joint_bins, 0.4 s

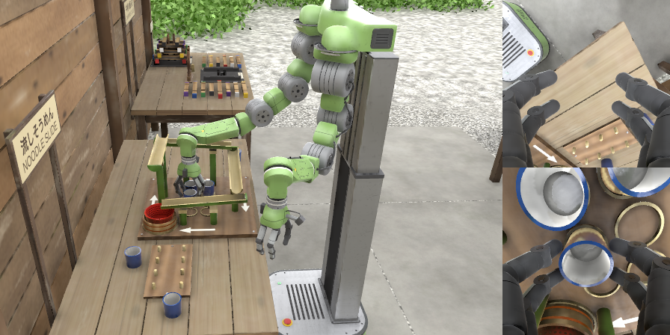R joints -13 19 24 38 150 97 4, 563 -82 69, 0 0 -100, -94 35 0, 49, tips 19 -32 146, 18 32 147, -18 33 147, -18 -33 147. L joints 55 -23 62 73 60 -147 -123, 289 497 226, 0 0 -100, 60 80 0, 62, tips 18 39 146, 18 -39 146, -18 -39 146, -18 39 146. Torso joints 812. Base. Camera 476 1605 1086, -9 -88 -47, -100 9 3

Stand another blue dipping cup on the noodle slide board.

128 118 143 136 120 146 119 130 128 120 128 128 135 128 128 134 128 128 121 128 128 128 128 128 128 128 128 125 128 128 128 128 128 128 128 128 128 128 128 128 128 128 128 128
